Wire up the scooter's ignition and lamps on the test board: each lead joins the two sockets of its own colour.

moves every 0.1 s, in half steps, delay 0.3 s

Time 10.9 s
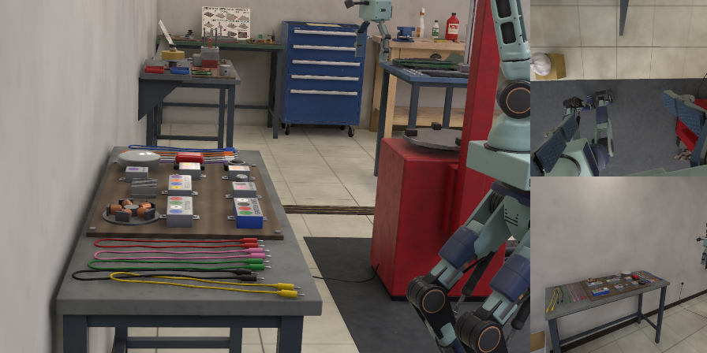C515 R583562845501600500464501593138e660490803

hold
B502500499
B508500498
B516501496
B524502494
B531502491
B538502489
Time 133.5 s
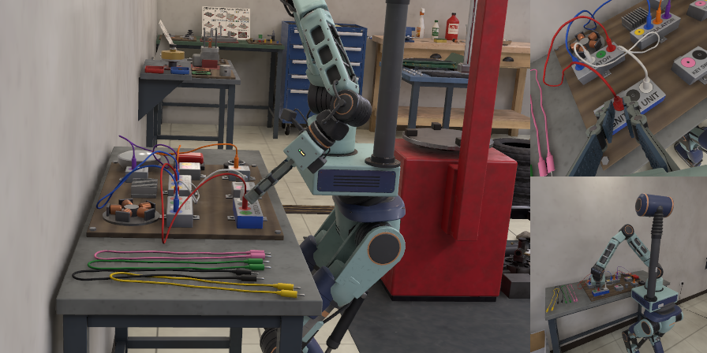C515 R502616658434573517524500597018e521507707

R520428480485508470500
R505456474483508468500
R493484467483508468500
R485498466483508468500
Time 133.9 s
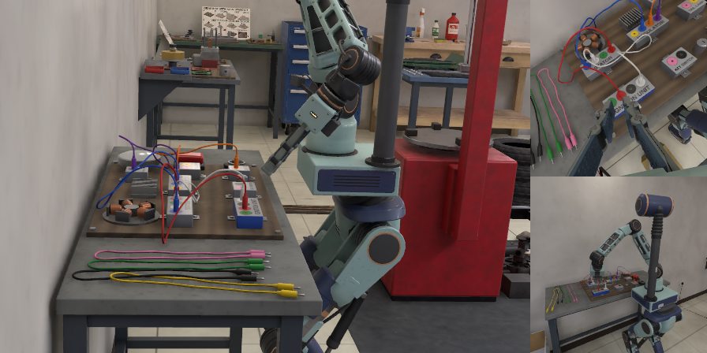C515 R510598656444582513528503596019e525498720

R481506466483510468500
R479506466483510468500
R481508466483508468500
R481506466483508470500
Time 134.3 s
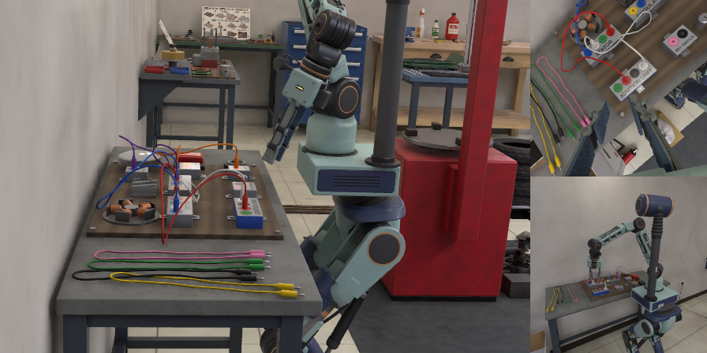C515 R509592649466594505535508593038e523496727

R481508466483508468500e446520513
R481508468481508468500e442524514
R479508468481508468500
R481508468483508468500
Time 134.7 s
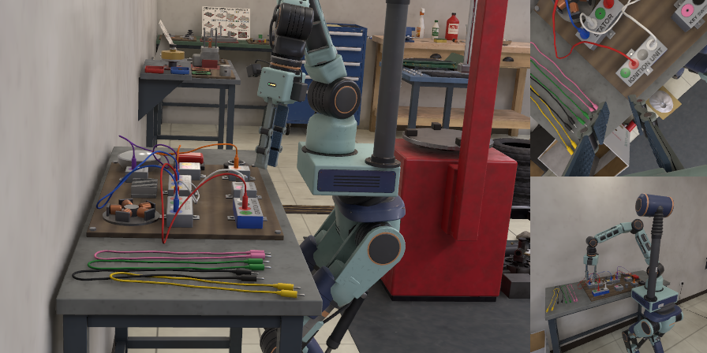C515 R505594642489599495544510589038e514498729

R481510468483510468500
R481510470483510468500
R481508468481508468500
R481512468481508468500
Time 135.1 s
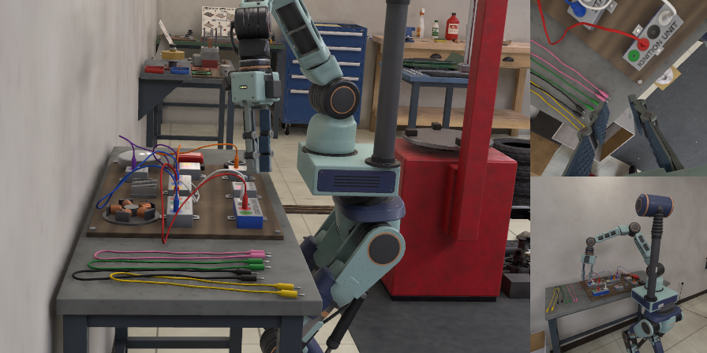C515 R501596635513597482552509585038e501505732

R481516470483508468500
R483526472483510468500
R484552476483510470500e432576513
R488576483484508474500e432588513
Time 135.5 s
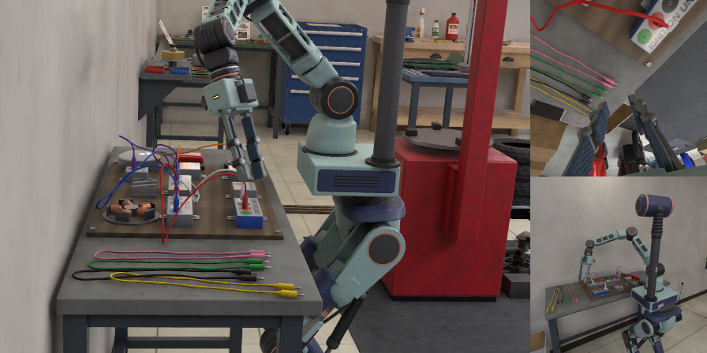C515 R498598628534589468559507580038e488514734

R491586489488506479500
R496578496491504487500
R500564500495502491500
R500544502
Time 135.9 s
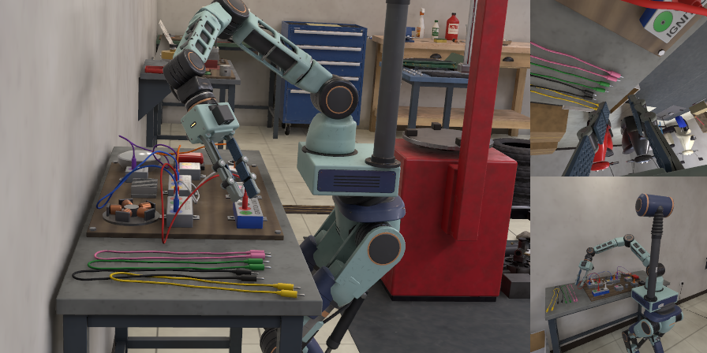C515 R494608622550575455565502576038e474530736

R500522502
R502506502500502500500
R500500500
R498500500500500500500
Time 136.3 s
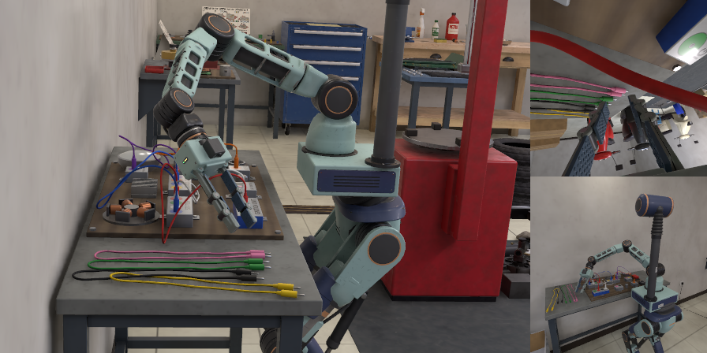C515 R494622622554568451567500574038e468542737

hold
R500500500
R502500498
R513506489
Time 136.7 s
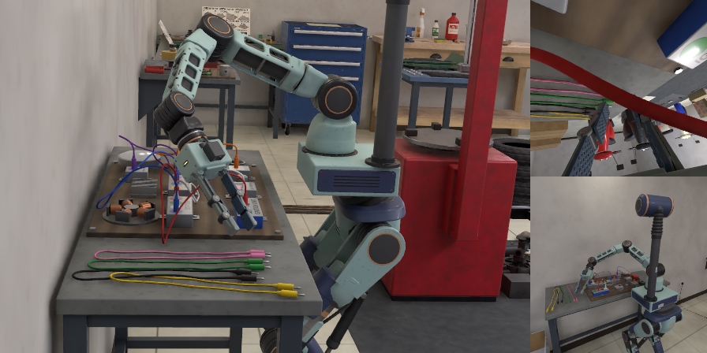C515 R494623622554568451567500574038e468542737

R524514478
R531522473
R529524473
R522522482
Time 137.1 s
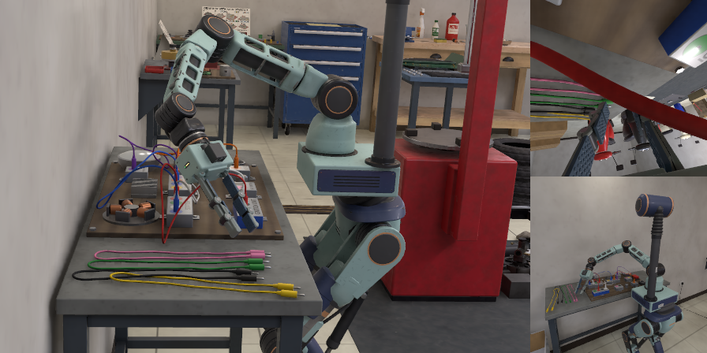C515 R496624620554568451567500574038e468542736

R513524489
R507524495
R504522496e494518495
hold
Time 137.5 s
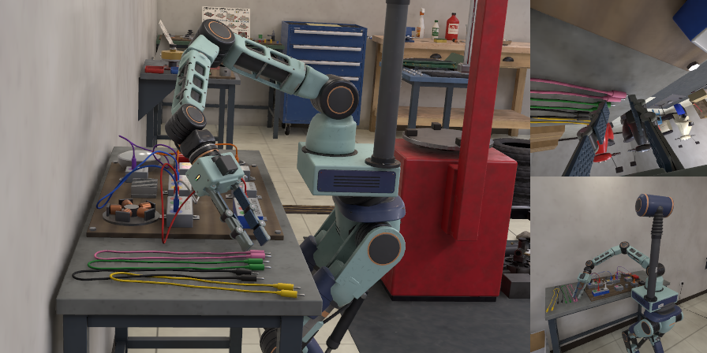C515 R501629616554568451567500574038e469545730

R504512498502498500462
hold
R506512501
hold
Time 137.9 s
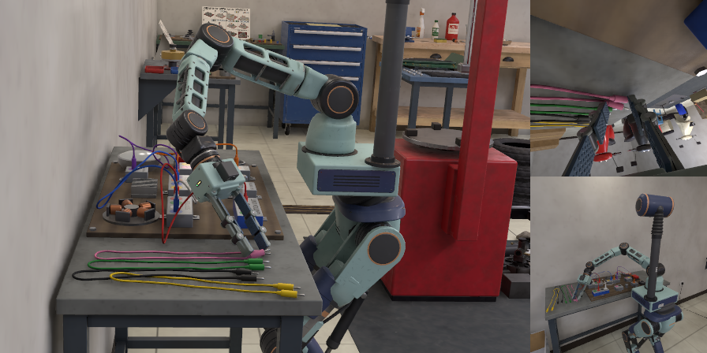C515 R501631615554568450567501574038e468547729

hold
hold
hold
hold
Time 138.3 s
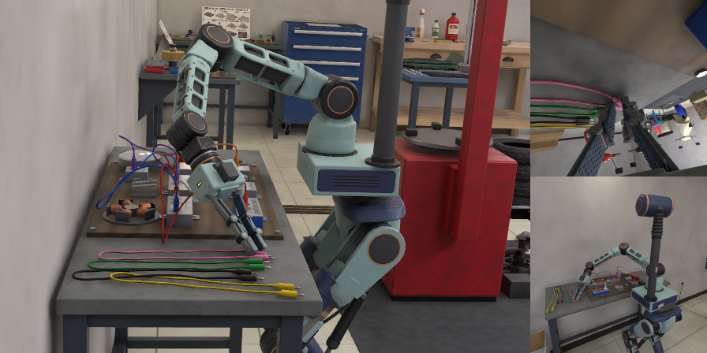C515 R502631615554568451567500574012e468547729

R504484500504500502500
R504458498505500507500
R504426496507500509500
R502412500511500511500
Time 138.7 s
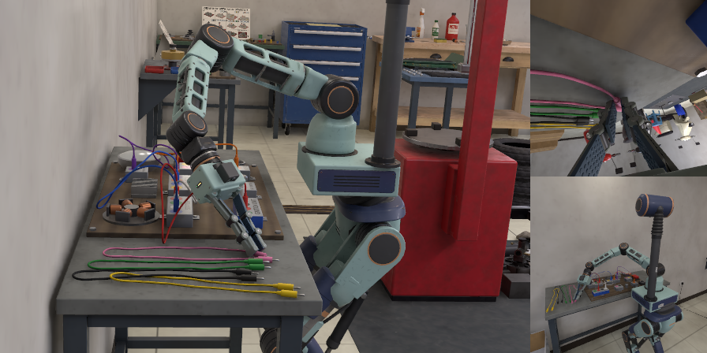C515 R502631615554569451567500574011e468547729

R502400500513500513500e549422493
R504392504515500516500e555422495
R502400520518500518500
R500416540522500522500
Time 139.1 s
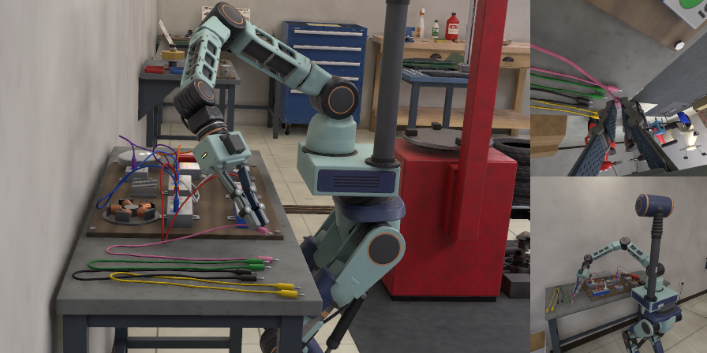C515 R502616615548576456567500574011e475534727

R498440558525500527500
R497466570525500527500
R494484580527500527500
R491494586527500527500e556454520
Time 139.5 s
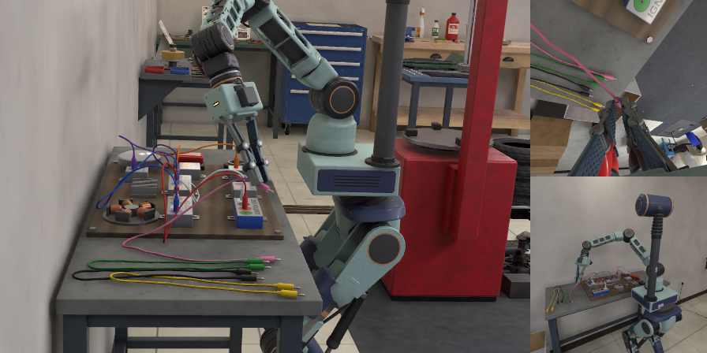C515 R502595621536588467567500574011e489516728

R493498586527500529500e554460520
R493500586527500529500
R495500588527502527500
R493502588527502527500
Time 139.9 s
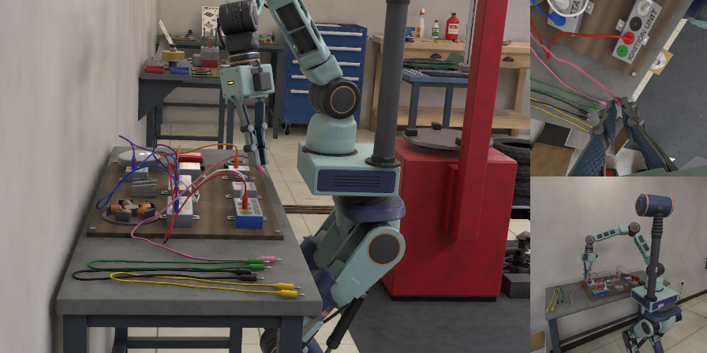C515 R501592638516598485568500574011e503504732

R493502586527500527500
R493500586527500527500
R493500586527500527500
R493502586527500527500
